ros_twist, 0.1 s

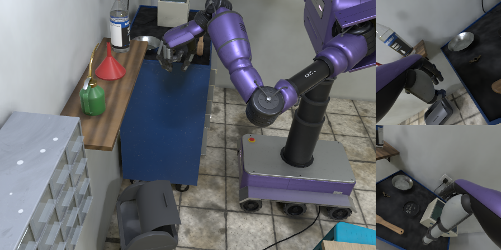R 760 -195 1226, 0 0 -100, 100 0 0, 168, tips 26 -19 216, 37 182 218, 7 183 219, -22 184 213, -49 181 180. L 767 275 1003, 2 1 -100, -100 -3 -2, 35, tips 26 -51 218, 42 -113 220, 11 -113 220, -17 -71 115, -37 -68 105. Camera 663 1757 1858, 2 -78 -63, -100 -7 6

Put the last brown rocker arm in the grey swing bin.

right_twist: {linear: {x: 0.000, y: 0.000, z: 0.000}, angular: {x: 0.00, y: 0.00, z: 0.00}}
right_gripper: {position: 0.168}
right_thumb: {thumb_x: 0.000, thumb_y: 0.000, thumb_z: 0.000}
right_index: {index_x: 0.000, index_y: 0.000, index_z: 0.000}
right_middle: {middle_x: 0.000, middle_y: 0.000, middle_z: 0.000}
right_ring: {ring_x: 0.000, ring_y: 0.000, ring_z: 0.000}
right_little: {little_x: 0.000, little_y: 0.000, little_z: 0.000}
left_twist: {linear: {x: 0.009, y: -0.225, z: 0.078}, angular: {x: 0.00, y: -0.01, z: -0.21}}
left_gripper: {position: 0.035}
left_thumb: {thumb_x: 0.000, thumb_y: 0.000, thumb_z: 0.000}
left_index: {index_x: 0.000, index_y: 0.000, index_z: 0.000}
left_middle: {middle_x: 0.000, middle_y: 0.000, middle_z: 0.000}
left_ring: {ring_x: 0.000, ring_y: 0.000, ring_z: 0.000}
left_little: {little_x: 0.000, little_y: 0.000, little_z: 0.000}
